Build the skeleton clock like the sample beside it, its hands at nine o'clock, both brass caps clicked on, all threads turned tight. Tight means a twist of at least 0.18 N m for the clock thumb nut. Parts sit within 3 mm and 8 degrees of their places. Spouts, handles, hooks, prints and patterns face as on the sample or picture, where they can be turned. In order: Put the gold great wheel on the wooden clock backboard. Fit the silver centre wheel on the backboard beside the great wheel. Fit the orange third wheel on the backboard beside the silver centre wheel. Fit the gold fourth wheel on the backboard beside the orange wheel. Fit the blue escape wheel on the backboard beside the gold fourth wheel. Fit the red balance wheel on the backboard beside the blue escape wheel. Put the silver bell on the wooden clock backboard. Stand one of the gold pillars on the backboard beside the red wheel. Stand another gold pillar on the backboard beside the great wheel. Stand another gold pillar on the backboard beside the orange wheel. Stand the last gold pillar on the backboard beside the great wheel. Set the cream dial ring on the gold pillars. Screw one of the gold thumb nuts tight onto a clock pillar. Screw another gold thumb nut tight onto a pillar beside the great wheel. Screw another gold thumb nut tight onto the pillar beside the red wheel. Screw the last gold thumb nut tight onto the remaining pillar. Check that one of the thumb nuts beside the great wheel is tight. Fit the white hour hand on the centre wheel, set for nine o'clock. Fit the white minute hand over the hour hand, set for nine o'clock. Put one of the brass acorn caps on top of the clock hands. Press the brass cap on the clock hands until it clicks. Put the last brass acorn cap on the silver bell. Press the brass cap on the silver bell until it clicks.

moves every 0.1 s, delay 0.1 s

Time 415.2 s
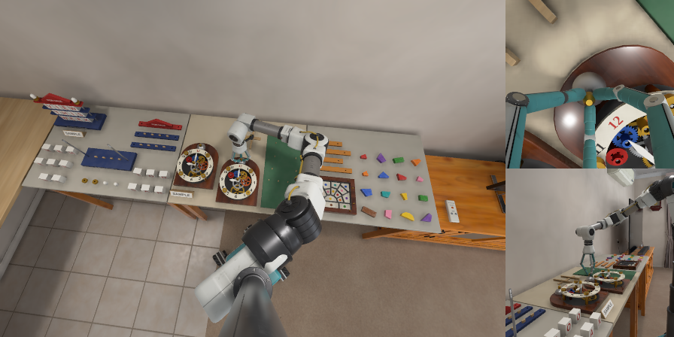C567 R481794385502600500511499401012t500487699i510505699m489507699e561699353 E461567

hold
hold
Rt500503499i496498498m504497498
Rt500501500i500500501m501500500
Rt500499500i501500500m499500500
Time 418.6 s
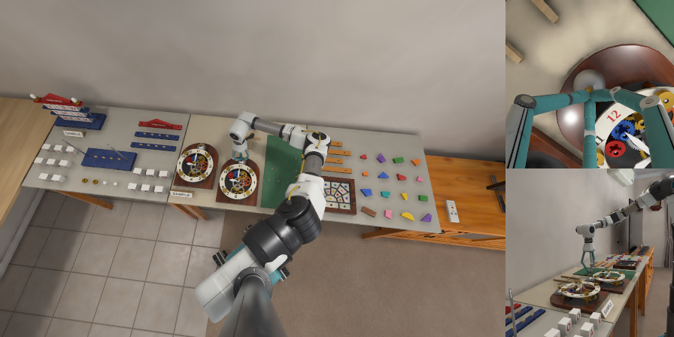C567 R481789385500600500511500401000t500494700i506504700m495503700e562697354 E461567

Rt500508497i490494496m510494496
Rt500506498i493496497m507496497
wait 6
R500500498
R500502498
R500504498
R500505499
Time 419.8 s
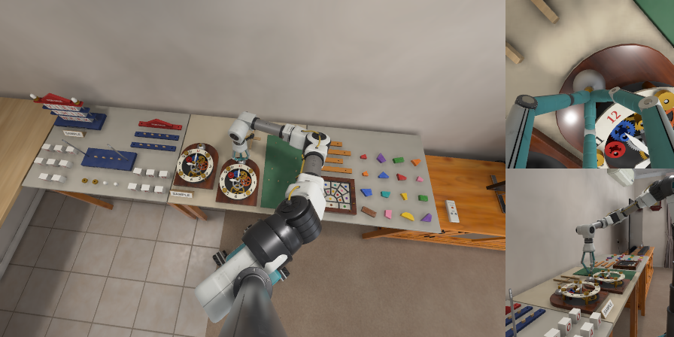C567 R481790385500600500511500401000t500495700i505503700m495503700e562697353 E461567

R500505499
R500507499t500508497i490494496m510494496
R500510499
R500512498m510493496
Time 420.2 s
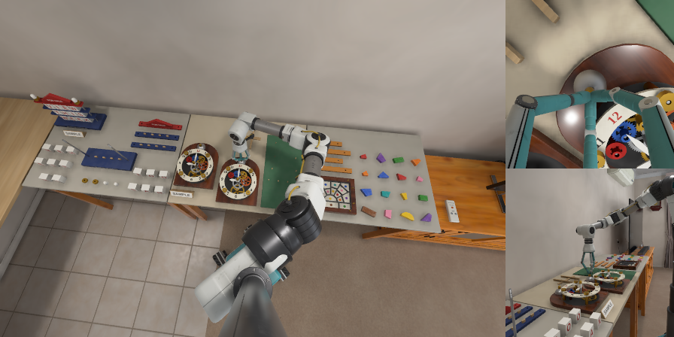C567 R481791386500600500511500401000t500496699i505504700m496504699e562698354 E461567

R501513498
R501515498
R501516498
R501516498500500499500
